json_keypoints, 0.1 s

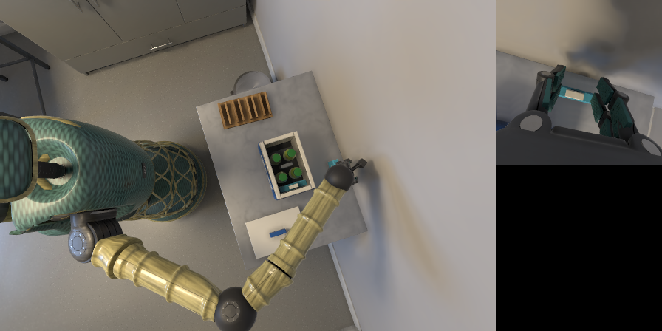R 980 -96 132, 46 9 -88, 19 -98 0, 55. Base. Camera 599 -111 1154, 0 8 -100, 99 -12 -1
{"arm": {"points": [924.5, -107.6, 238.1, 972.3, -59.4, 132.2, 987.0, -133.4, 132.0]}, "base": [0.0, 0.0, 0.000]}

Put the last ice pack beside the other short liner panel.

{"arm": {"points": [928.9, -107.6, 222.7, 976.6, -59.2, 116.8, 991.5, -133.3, 116.6]}}
